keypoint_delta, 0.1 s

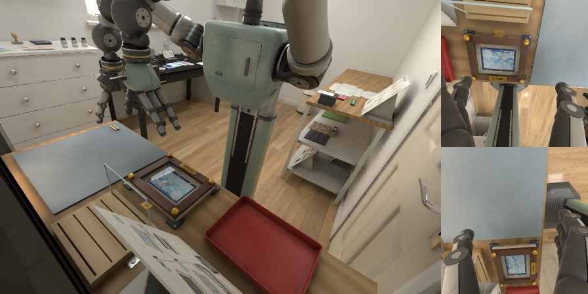R -319 329 652, -1 100 1, 61 0 79, 126, tips 0 -75 145, 23 74 147, 0 74 147, -23 74 147. L -178 257 486, 0 100 0, -79 0 61, 126, tips 0 76 145, 23 -102 130, 0 -74 147, -23 -102 130. Base. Camera 498, 6 56 83, 99 -11 0

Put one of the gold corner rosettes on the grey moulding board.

R500500500t500501501i500499500m500499500r500499500 L504505496495500492506499508t500496500i500499499m500503500r500499499 B500500500
